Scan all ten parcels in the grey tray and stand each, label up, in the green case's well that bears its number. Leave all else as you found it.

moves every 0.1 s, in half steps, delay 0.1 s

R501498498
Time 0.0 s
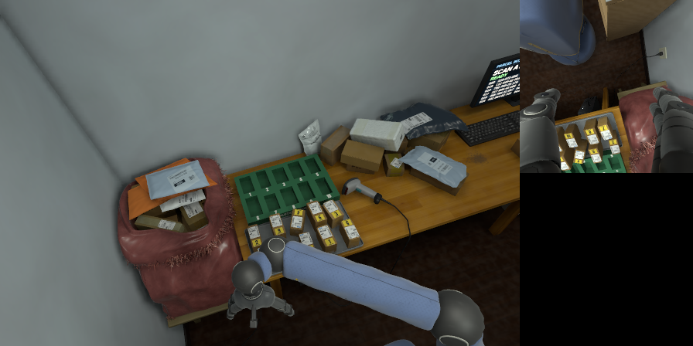C550 R468754328501600500400501506152t500408677i515590678m485590678e585705305

R501496498
R501492498e500494500
R501486498e498486499
R499478497e498478499
R499472497e500472500
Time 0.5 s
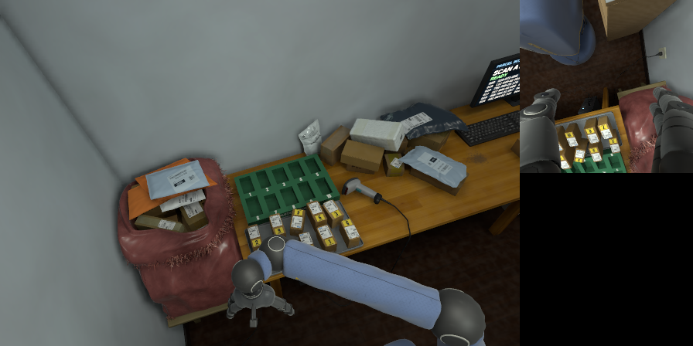C550 R468751328501600500400501506152t500408677i515590678m485590678e585702305

R501464498e500466500
R501458498e500460500
R501452498e499458502
R501448498e501458509
R501446498e500460511
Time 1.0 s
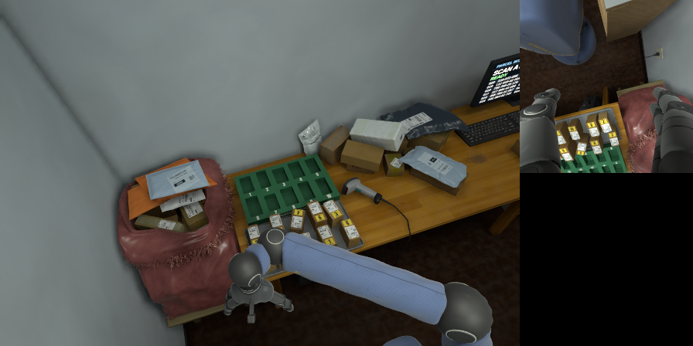C550 R468740327501600500400501505152t500408677i515590678m485590678e585692306

R501448498e502458507
R499454497e500458500
R500458496e498458499
R501458496e498458499
R501456498e500456500
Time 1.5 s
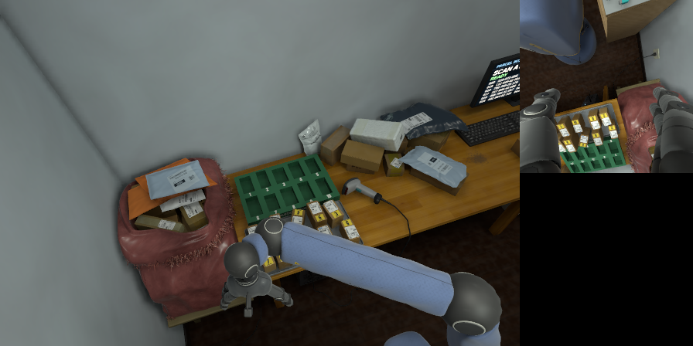C550 R468728327501600500400501505152t500408677i515590678m485590678e585681306

R501454498e499458502
R499456497e500458500
R501456498e499458502
R501458498e500458500
R501458498e498458499
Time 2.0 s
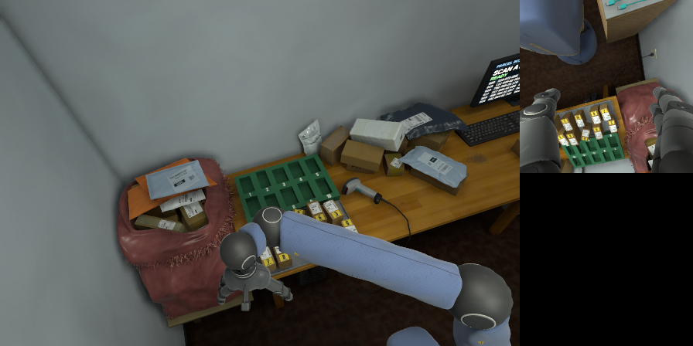C550 R468717328501600500400501505152t500408677i515590678m485590678e585670306

R500454496e499458502
R499454497e499458502
R501456498e500458500
R501460498e500458500
R501458498e500458500
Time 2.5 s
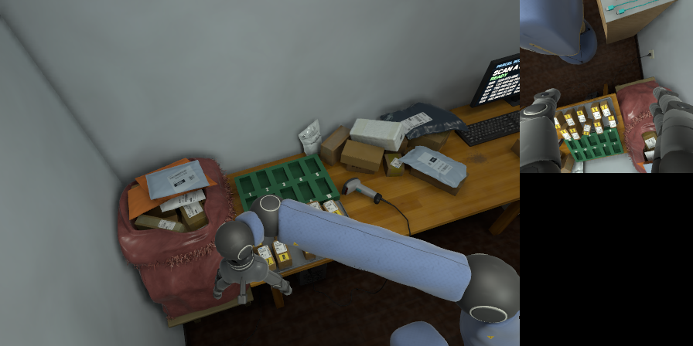C550 R468706328501600500400501505152t500408677i515590678m485590678e585659306

R501458498e500458500
R501456498e500458500
R501454496e499458502
R500454496e499456502
R499454497e499456502
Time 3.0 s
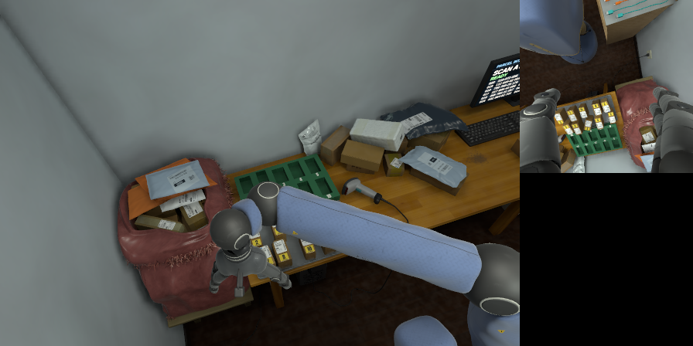C550 R468695327501600500400501505152t500408677i515590678m485590678e585647306

R501456498e500456500
R501454498e499458502
R501456498e500458500
R501456498e499458502
R501456496e499458502
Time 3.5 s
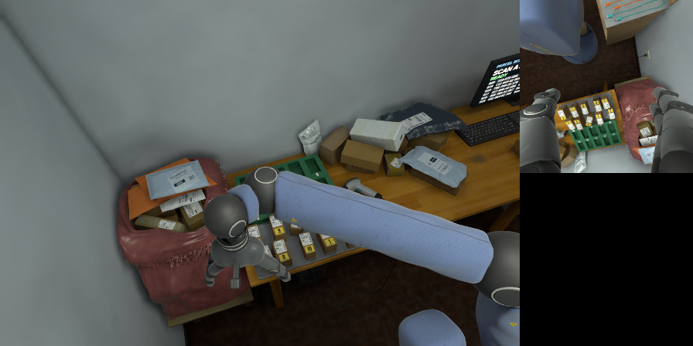C550 R468683328501600500400501505152t500408677i515590678m485590678e585636306

R500454496e499458502
R499454497e500458500
R501458498e500458500
R501458498e499458502
R501454498e499456502
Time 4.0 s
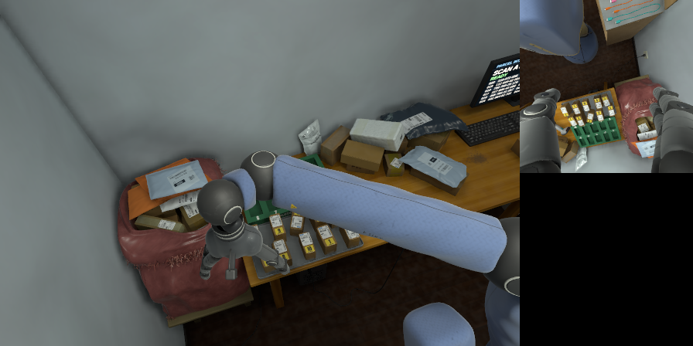C550 R468672328501600500400501505152t500408677i515590678m485590678e585625306

R501454496e499456502
R501454496e500456500
R499456497e500456500
R499456497e500456500
R501460498e499456497
